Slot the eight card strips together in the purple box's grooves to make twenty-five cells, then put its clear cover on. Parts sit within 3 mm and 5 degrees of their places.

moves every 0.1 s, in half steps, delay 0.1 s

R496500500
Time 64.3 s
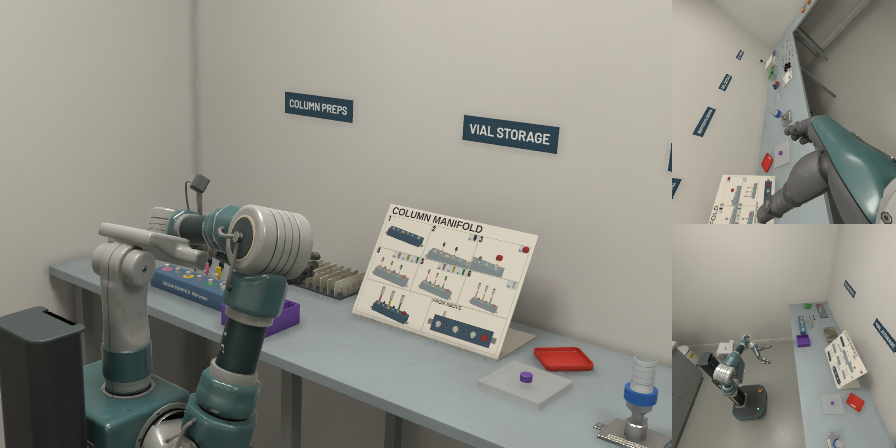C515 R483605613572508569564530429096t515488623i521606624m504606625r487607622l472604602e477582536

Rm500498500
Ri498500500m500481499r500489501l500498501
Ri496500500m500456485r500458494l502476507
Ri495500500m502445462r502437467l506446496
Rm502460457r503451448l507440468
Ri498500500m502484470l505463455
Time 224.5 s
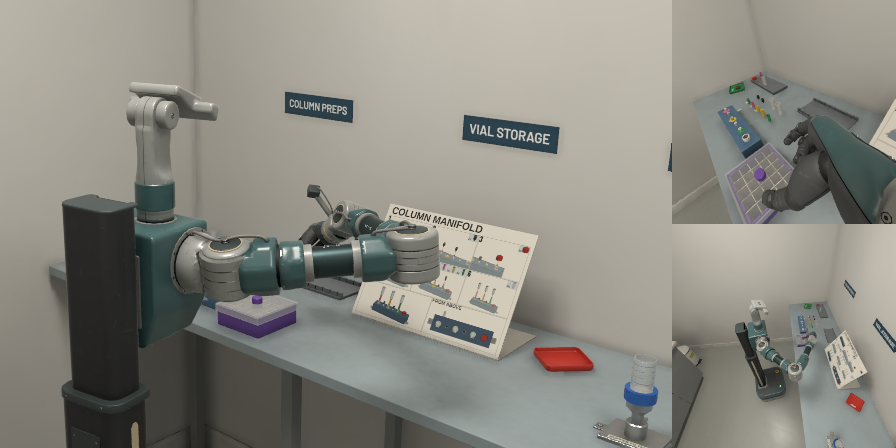C515 R476647728429570507510500600047t516504625i515589625m507543574r490540566l479539560e536611623

hold
hold
hold
R496500500
hold
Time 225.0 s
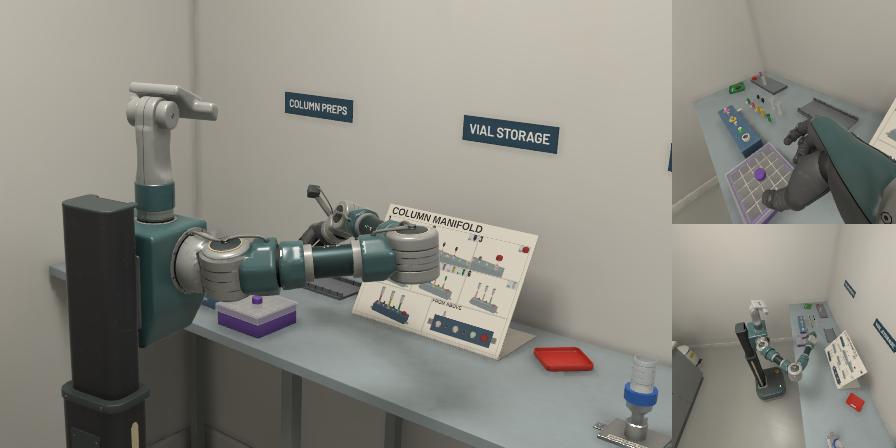C515 R476648728429570507510500600047t516504625i515589625m507543574r490540566l479539560e536611623

hold
hold
hold
hold
hold
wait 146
done
